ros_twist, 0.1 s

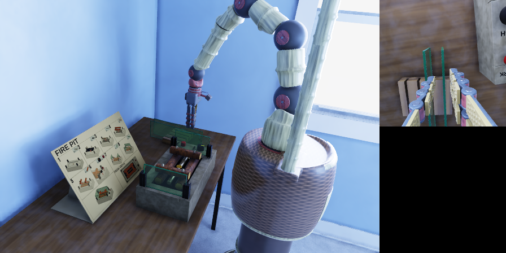R 515 -178 160, 0 1 -100, -3 100 1, 26. Base. Camera -61 1086 793, 38 -82 -43, -89 -45 8

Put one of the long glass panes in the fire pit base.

twist: {linear: {x: 0.000, y: 0.005, z: -0.010}, angular: {x: 0.00, y: 0.00, z: 0.00}}
gripper: {position: 0.026}
cmd_vel: {linear: {x: 0.000, y: 0.000}, angular: {z: 0.00}}
